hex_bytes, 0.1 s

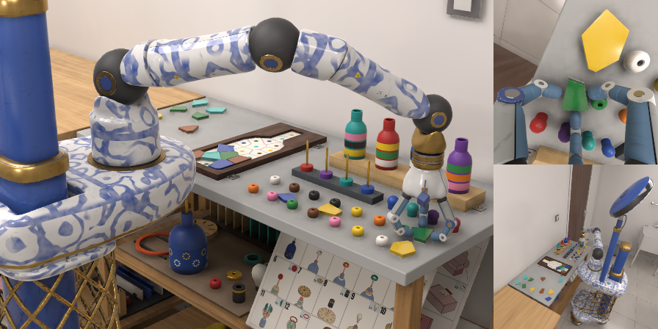R 345 704 1416, 0 100 1, -71 0 71, 44, tips 0 -31 133, 24 14 132, -26 15 132. Base. Camera 708, 0 36 93, 100 0 0

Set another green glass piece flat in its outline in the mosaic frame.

7FD80280D800800800B6C80080D7E87DB7F97ED8177E57EF800800800
